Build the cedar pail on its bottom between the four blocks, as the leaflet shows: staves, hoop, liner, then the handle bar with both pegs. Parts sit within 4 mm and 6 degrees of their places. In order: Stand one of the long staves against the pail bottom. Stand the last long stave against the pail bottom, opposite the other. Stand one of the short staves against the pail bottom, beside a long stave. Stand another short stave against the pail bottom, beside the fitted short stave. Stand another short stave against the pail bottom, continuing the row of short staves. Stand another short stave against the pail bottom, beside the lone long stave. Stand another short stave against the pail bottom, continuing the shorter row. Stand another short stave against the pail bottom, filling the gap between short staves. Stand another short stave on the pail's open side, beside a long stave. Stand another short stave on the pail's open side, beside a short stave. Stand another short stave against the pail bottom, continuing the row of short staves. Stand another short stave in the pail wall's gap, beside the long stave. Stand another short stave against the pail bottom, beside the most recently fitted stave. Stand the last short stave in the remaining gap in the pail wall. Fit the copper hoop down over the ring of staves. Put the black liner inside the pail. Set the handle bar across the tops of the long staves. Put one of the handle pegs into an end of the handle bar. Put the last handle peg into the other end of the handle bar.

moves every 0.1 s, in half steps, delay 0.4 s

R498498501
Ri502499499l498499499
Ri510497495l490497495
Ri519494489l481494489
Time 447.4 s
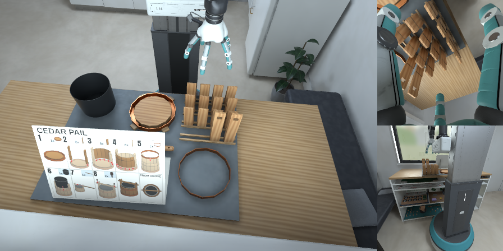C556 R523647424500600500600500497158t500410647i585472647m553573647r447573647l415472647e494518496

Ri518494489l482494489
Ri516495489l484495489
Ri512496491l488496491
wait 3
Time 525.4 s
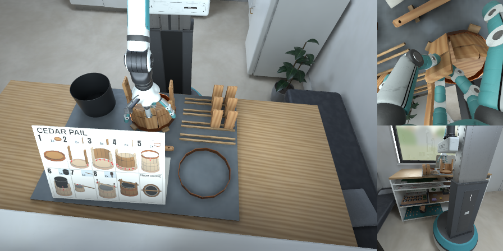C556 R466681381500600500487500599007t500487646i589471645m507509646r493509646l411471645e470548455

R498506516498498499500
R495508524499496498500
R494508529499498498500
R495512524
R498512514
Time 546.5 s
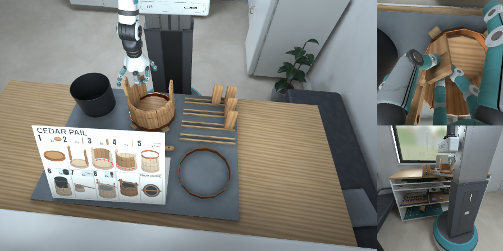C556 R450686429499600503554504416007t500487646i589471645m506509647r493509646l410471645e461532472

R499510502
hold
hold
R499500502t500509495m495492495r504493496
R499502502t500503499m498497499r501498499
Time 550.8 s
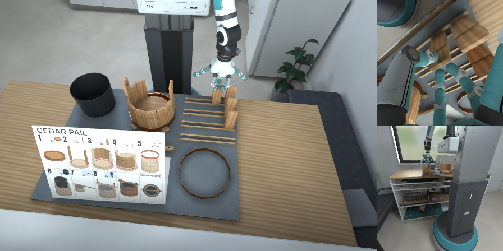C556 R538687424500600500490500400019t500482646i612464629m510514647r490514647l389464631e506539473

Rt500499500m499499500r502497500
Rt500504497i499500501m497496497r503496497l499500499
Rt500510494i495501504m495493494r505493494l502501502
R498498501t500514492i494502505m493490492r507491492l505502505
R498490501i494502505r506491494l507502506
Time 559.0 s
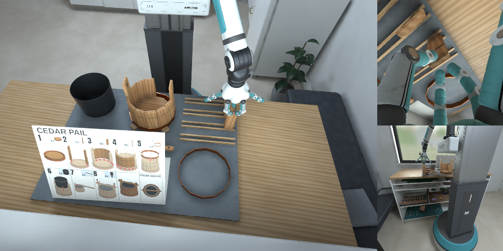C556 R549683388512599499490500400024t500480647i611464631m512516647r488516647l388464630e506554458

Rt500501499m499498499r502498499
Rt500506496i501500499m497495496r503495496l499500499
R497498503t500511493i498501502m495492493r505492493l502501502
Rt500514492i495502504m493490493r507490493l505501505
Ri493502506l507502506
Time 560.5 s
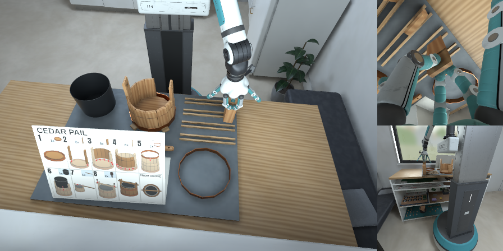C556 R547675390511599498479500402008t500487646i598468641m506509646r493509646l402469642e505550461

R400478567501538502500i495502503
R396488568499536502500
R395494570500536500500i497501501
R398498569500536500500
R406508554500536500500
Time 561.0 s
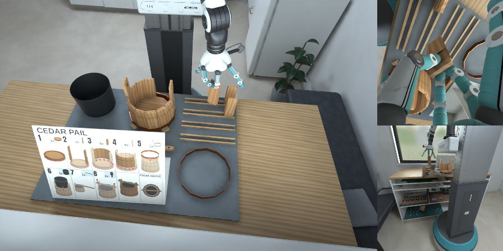C556 R526660403509599494445500416007t500487646i594470643m506509646r493509646l405469643e493531476

R418518539500536500500
R433536523499534502500
R450548509499532502500
R469554498500528500500
R484554491500522500500
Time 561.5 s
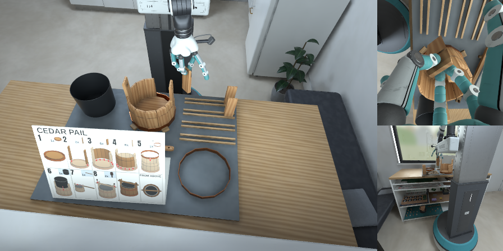C556 R499661420507599491420500440007t500487646i590471645m506509646r493509646l405469643e481522491

R494546492500514500500
R497534497498508499500
R498518501498504499500
hold
hold
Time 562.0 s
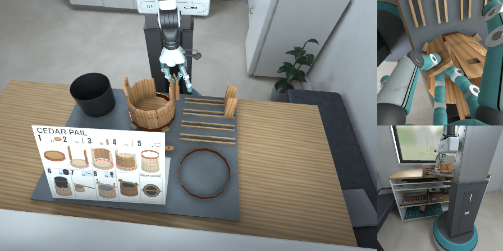C556 R489675420504599489407500463007t500487646i590471645m506509646r493509646l405469643e479525482

hold
R491504502
R484508500501498498500t500513492i499500500m496489494r504490494
R474510497499498496500
R470512496
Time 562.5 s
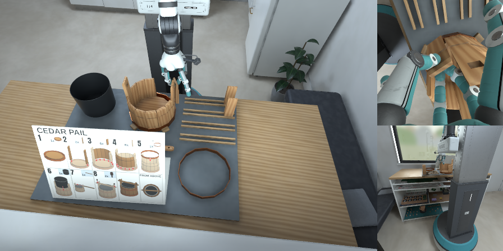C556 R489678420504599488406500465007t500487646i590471645m506509646r493509646l405469643e479528478

R479514494501500498500
R491514495
R496516499
R498518501
R498522501
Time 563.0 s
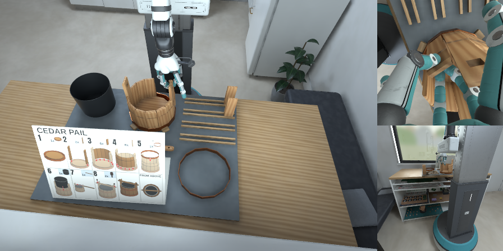C556 R485681419506599488406502465007t500487646i589471645m507509647r493509646l405469643e477530475

R498522501
R499516502
R499508502
R498502501
R498502501
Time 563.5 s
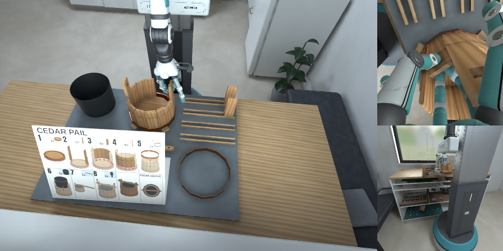C556 R483686418507599489406502465007t500487646i589471645m507509647r493509646l405469643e476533470

hold
hold
Rt500507496m498495497r502495497l498499499
R499504502t500501500m500499500r500500501l499500500
Rt500499500m500501500r500501500
R498500501m501501500r500501500
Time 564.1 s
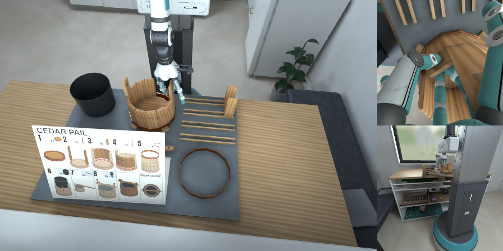C556 R483689417507599489407502465007t500487646i589471645m506509646r493509646l405469643e476535468

Rt500500499r500500499
R499492504t500499499i502499499m501501499r499501499l498499499
R499484504t500495499i506498497m504505499r496504499l495498497
R497472503t500491500i512496494m507509500r494508500l490497493
R498452501t500493500i517495490m505507500r495507500l487496490
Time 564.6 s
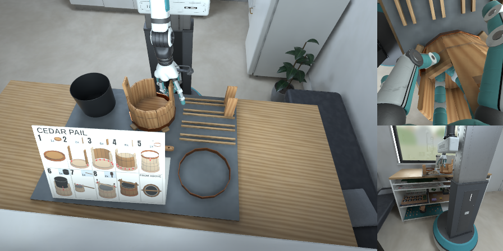C556 R484689417507599489407502465011t500485647i589471645m507511647r492511647l405469644e476535468

R499432502t500497501m503504501r497504501
R503410503500498500500i511496492l494498495
R510396501500494500500i507497494l496499497
R526398495501488502500i505498495l496499497
R546412492501482502500
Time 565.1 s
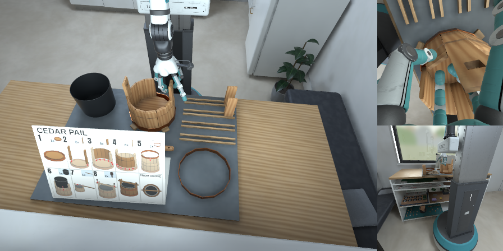C556 R484681417507599489406502465028t500477646i603467637m513518646r487517646l397466637e476531473

R568432486501474502500l496499496
R588450483503466505500l495498496
R607472480502460507500
R621490478503454505500i501500500
R624506479505450505500
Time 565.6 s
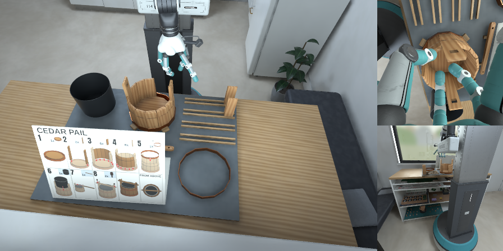C556 R492656416506599489411501454029t500478647i612464630m513518647r487518647l391465633e477521492

R622516478505450505500
R614530480503450503500
R602546483504450501500
R585566486504452501500
R565582489502458501500
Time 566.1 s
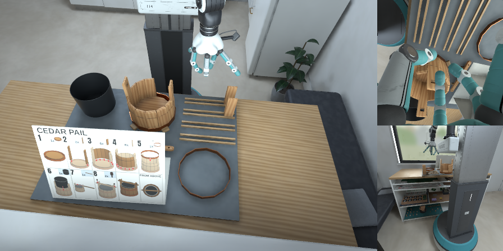C556 R524652410502600495438497421029t500478647i613463629m513518647r487518647l388463630e488524488

R543582494502466501500
R528574495502472501500
R513556499500482500500
R502540501501490498500
R499520502499494498500
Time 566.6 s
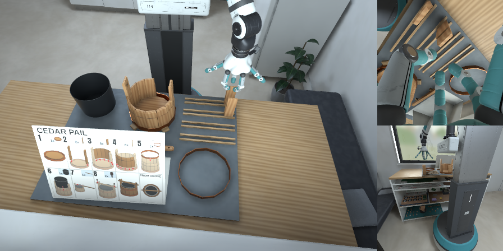C556 R548669406500600499478499403029t500478647i613463629m513518647r487518647l388463630e505538473

hold
R498496501500500500500
hold
R498498501
R497500503t500502500m499498500r502499500
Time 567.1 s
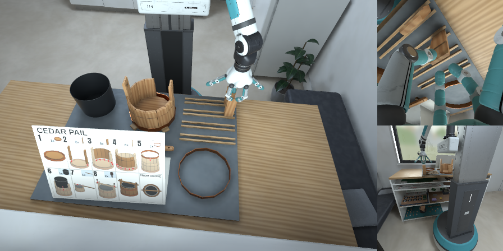C556 R552681406500600500491500400029t500478647i613463629m513518647r487518647l388464630e511547467

R497510503t500506500m497496500r503496500
R498524501498500499500m497496500r503496500
R498534501t500506500m497495500r503495500
R497538503t500506500m497495500r503495500
R498534501t500506500m496495500r503495500
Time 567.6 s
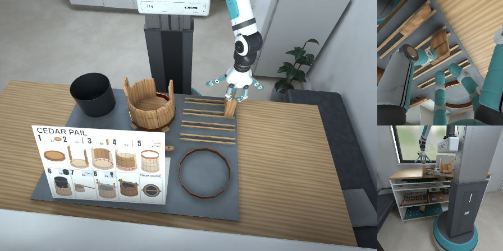C556 R551681406500600501491501400027t500479647i613463629m513518647r487518647l388464630e511547467

R498528501t500506499m496495499r504495499
R497516503t500502499m499498499r501499499
Rt500507496i499500501m498495497r503495497l500500499
R499500504t500511493i496501504m496492495r504492495l503501503
Rt500515491i494502506m494490493r506489493l506502505
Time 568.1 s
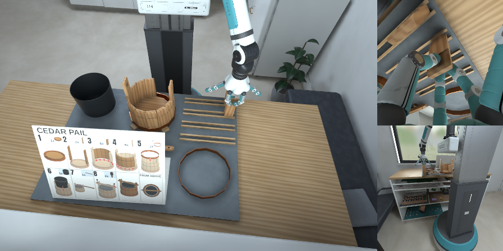C556 R551691405500600500491500400012t500487648i613463629m508512648r491512648l388464630e513553463

Ri493502506l506502505
R498496501i493503506m495490494l506502505
R498490501i494502505l506502505
R498480501i496501503l505502504
R498460501500502500500
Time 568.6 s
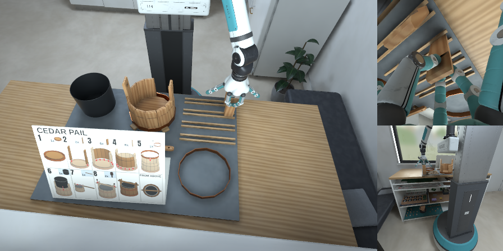C556 R551693406500600500491500400008t500489647i609465633m507511646r493510646l393465635e513554463

R497442503500504500500
R495420505500506500500
R492404506500510500500
R480392511500514500500
R466390517500516500500i499501501m496489494r504489494
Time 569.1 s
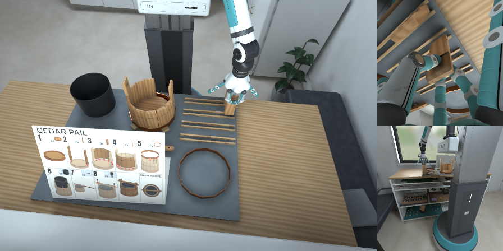C556 R551687405500600500490500401008t500489647i601467639m507510646r493510646l400468640e512551464

R448402529502520501500
R433416539502522501500
R417436545500524500500
R402456551499526502500
R393474557501526502500
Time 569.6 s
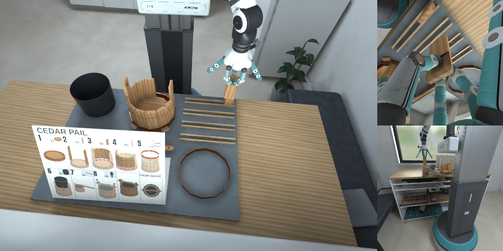C556 R546660408500600499478499402008t500489647i600467640m507510646r493510646l400468640e504536476

R389486562502524501500
R385494561502524501500
R386500557502524501500
R392510542501524502500
R401524526499522502500
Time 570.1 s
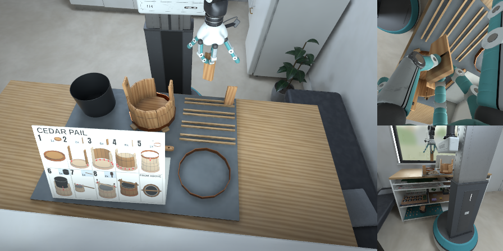C556 R520647422500600499455500411008t500488647i600468640m507510646r493510646l400468640e488522493

R418544512499520502500m497489494r503488494
R434564500501516502500
R453584491501510502500
R471596486499508502500
R484592489
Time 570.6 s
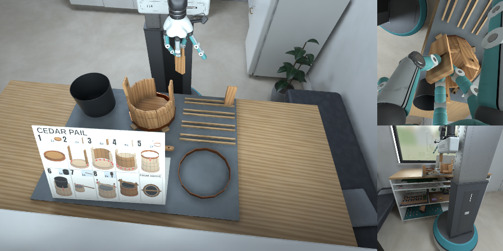C556 R491650433501600499437500423008t500488647i599468640m507510646r493510646l400468640e477517506

R493580496
R496560499498500499500
R498540501
R499520504
Rm498489495
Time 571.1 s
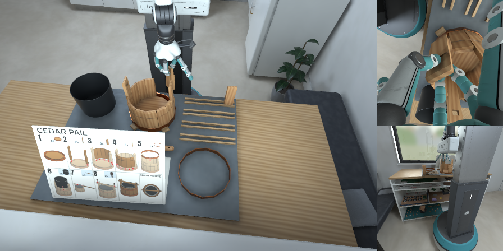C556 R482674430500600500431500428008t500488647i599468640m507510646r493510646l400468640e477524486

hold
R498498501
hold
hold
R492502498
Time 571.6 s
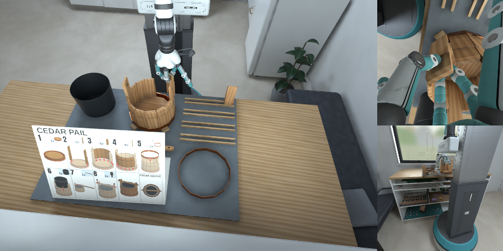C556 R482682430500600500430500428008t500488647i599468640m507510646r493510646l400468640e478528477

R487504494501500498500
R482508489m498488494r502488494
R479510486501500498500
R482512489
R491512493
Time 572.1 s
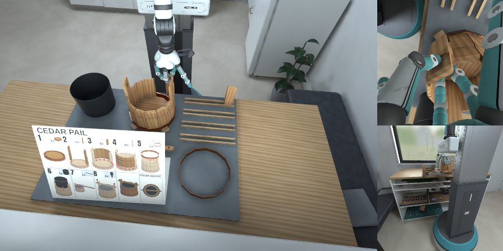C556 R481682429500600500430500428008t500488647i599468640m507510647r493510646l400468640e477529476

R499516498
R500520500
R498522501
R498520501
R499516502
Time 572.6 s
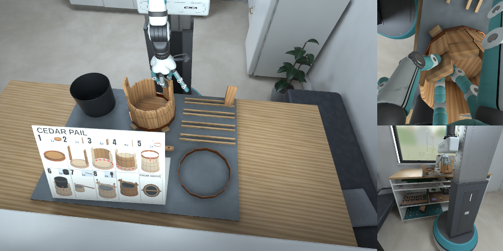C556 R478686426501600500430501428008t500488647i599468640m507510646r493510646l400468640e475532472

R499510502
hold
Rm499489494r501488494
hold
hold
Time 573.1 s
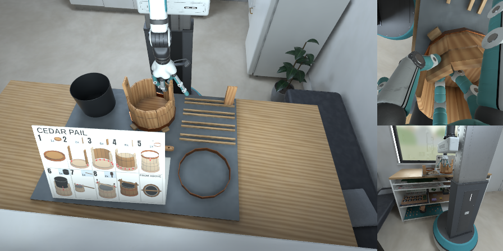C556 R478692426501600501430501428008t500488647i599468640m507510646r493510646l400468640e476536467

R498500501t500508496m500494498r501494498
Rt500499500m500500501r501500500
Rm500501500r500501500
Rm501500500r499501500
R499498504t500500499m501501499
R499494504t500499500r499501500
R498486501500498500500t500495499i501500499m503504499r496504499l499500499
R498472501t500491499i506498495m505507500r495506499l494498495
R499452502500496500500t500493500i509497493m504506501r496506500l491497493
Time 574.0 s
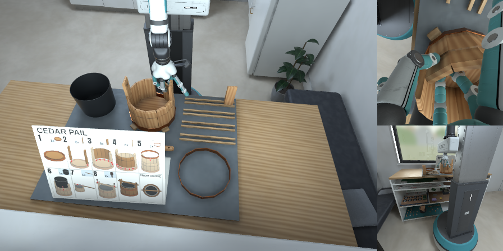C556 R478692426501600500430501428011t500486647i599468640m508511647r492511647l400468640e476536467

R501434502500494500500t500496500i509497493l491497493
R508414502500490500500
R518400501500486500500i507497493l493497493
R539400501500484500500i506498494l494498494
R558410500500482500500
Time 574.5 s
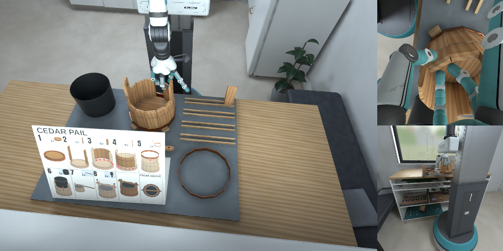C556 R479684426501600500432501426026t500478647i603467638m512517646r488517646l397467638e475532472

R580428496502480501500
R599448495502478501500
R614468495501478498500
R622486495501478498500
R626500496501478498500
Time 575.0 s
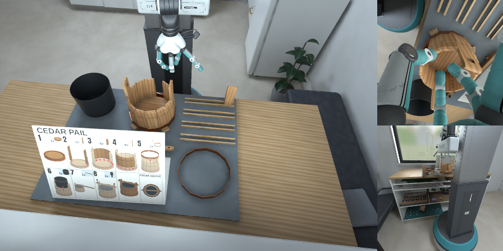C556 R489659426501600500444500417028t500478646i612464630m513518647r487518646l388464630e477521492

R626510496501480498500
R620526494501478498500
R609544495501476498500
R592564497499476498500
R575576498499478498500
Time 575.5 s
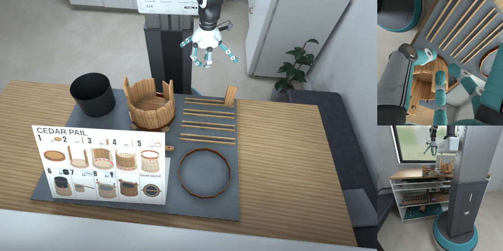C556 R519653424500600500461500408028t500478646i612464629m513518647r487518646l388464629e488522493

R554578501501482498500
R533572501501484498500
R516558500499488498500
R506540502
R499520502498498499500
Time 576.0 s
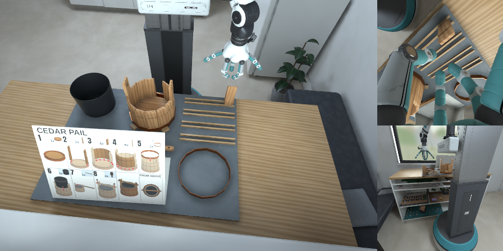C556 R548667423499600501481500402028t500478646i612464629m513518647r487518646l388464629e505532481

hold
hold
hold
R497512503t500503500m498496500r502497500
R499526504t500505500m497495500r502496500
